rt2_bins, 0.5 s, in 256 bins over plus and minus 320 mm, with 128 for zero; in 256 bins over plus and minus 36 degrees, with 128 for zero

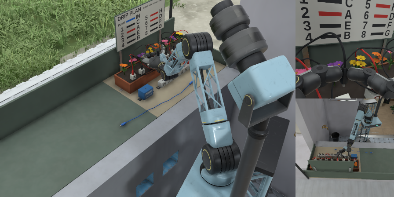R 748 -643 1102, 79 -61 -12, -61 -79 -1, 7, tips 0 -16 157, 30 95 176, 0 14 158, -30 95 176. Camera -88 957 2276, 36 -67 -65, -88 -47 0

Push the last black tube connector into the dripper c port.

0 128 128 122 128 128 128 255 128 128 128 128 128 128 128 128 128 128 128 128
